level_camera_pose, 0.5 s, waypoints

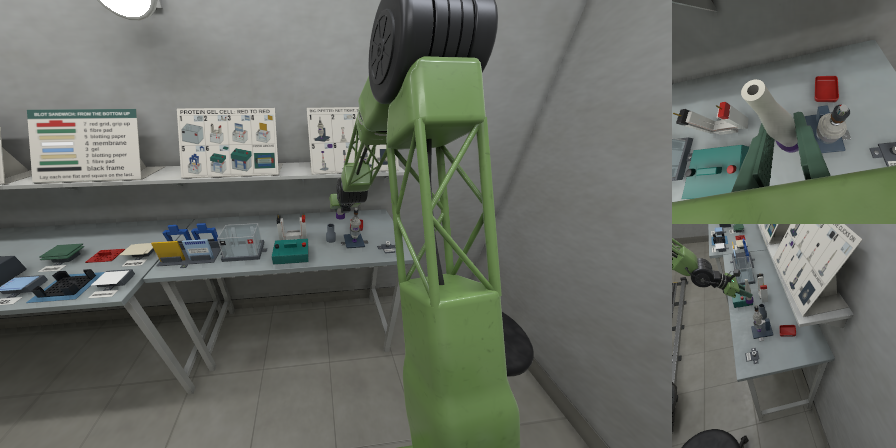R 17 441 874, -15 64 75, 98 0 19, 26. Base. Camera 1447, 0 52 86, 100 0 0
R504610468485564575598500519026 B500500500

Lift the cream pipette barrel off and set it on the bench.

R498638466485564575598500520015
